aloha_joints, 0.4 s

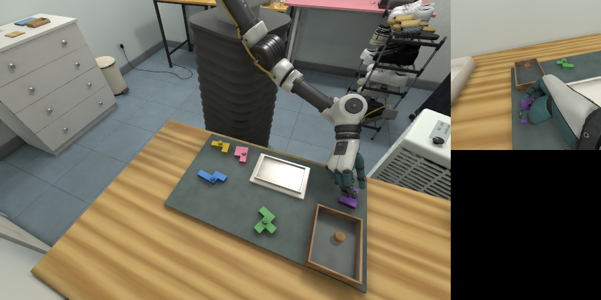R joints 35 -9 38 -65 -56 143, 658 -238 61, 68 -5 -73, -7 -100 0, 12, tips 15 27 124, 15 66 125, 7 43 74, -10 40 66, -21 39 60. Torso joints 419. Base. Camera 632 -685 569, -49 43 -76, 69 73 -4
[0.615, -0.153, 0.662, -1.140, -0.969, 2.503, 0.13, 0.015, 0.027, 0.124, 0.015, 0.066, 0.125, 0.007, 0.043, 0.074, -0.010, 0.040, 0.066, -0.021, 0.039, 0.060, 0.419, 0.000, 0.000, 0.000]

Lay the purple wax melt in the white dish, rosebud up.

[0.640, -0.139, 0.542, -1.199, -0.916, 2.607, 0.12, 0.015, 0.028, 0.125, 0.015, 0.066, 0.125, 0.006, 0.044, 0.073, -0.010, 0.040, 0.066, -0.022, 0.039, 0.060, 0.419, 0.000, 0.000, 0.001]
